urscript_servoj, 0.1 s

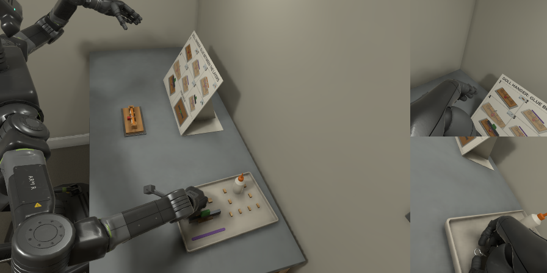R joints 56 96 -67 102 114 -36 -40, 416 -474 0, 0 0 -100, 86 51 0, 9, tips 17 30 107, 18 64 108, 6 43 74, -10 40 66, -21 39 59. L joints 80 55 -31 120 59 -89 106, 541 227 330, 46 -64 -61, -78 -63 7, 96, tips 15 12 123, 21 -106 124, 4 -106 125, -13 -107 122, -28 -104 102. Torso joints 179. Base. Camera 151 -847 818, 44 55 -71, 84 -54 9
servoj([0.9755, 1.6797, -1.1770, 1.7758, 1.9961, -0.6359, -0.6970]) # right
rq_move(231) # right
set_thumb([0.017, 0.030, 0.107]) # right
set_index([0.018, 0.064, 0.108]) # right
set_middle([0.006, 0.043, 0.074]) # right
set_ring([-0.010, 0.040, 0.066]) # right
set_little([-0.021, 0.039, 0.059]) # right
servoj([1.3930, 0.9620, -0.5432, 2.0993, 1.0276, -1.5599, 1.8531]) # left
rq_move(0) # left
set_thumb([0.015, 0.012, 0.123]) # left
set_index([0.021, -0.106, 0.124]) # left
set_middle([0.004, -0.106, 0.125]) # left
set_ring([-0.013, -0.107, 0.122]) # left
set_little([-0.028, -0.104, 0.102]) # left
set_torso([0.179])
set_base([0.000, 0.000, 0.0000])

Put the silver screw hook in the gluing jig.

rq_move(245) # right
set_thumb([0.017, 0.034, 0.107]) # right
set_index([0.018, 0.059, 0.108]) # right
set_middle([0.007, 0.043, 0.074]) # right
set_base([0.000, 0.000, 0.0001])
